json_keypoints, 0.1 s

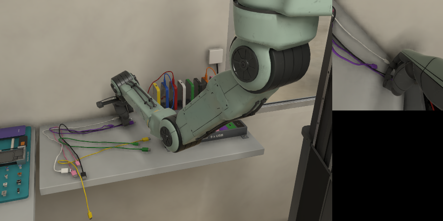R 421 -651 851, -17 -5 -98, 29 -96 0, 0, tips 23 48 129, 25 62 131, 8 55 75, -14 52 67. Camera 285 672 1612, -2 -88 -47, -100 2 -1
{"arm": {"points": [440.7, -644.7, 969.3, 417.6, -641.2, 851.1, 423.4, -660.4, 851.1], "thumb": [22.6, 48.4, 129.3], "index": [25.4, 62.3, 131.5], "middle": [8.0, 54.6, 74.5], "ring": [-13.8, 52.5, 66.5]}}

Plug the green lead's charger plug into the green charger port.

{"arm": {"points": [439.9, -643.9, 969.7, 417.7, -641.3, 851.3, 423.7, -661.0, 851.5], "thumb": [24.6, 63.7, 120.1], "index": [28.2, 47.2, 121.2], "middle": [8.1, 54.6, 74.7], "ring": [-13.7, 52.5, 66.7]}}
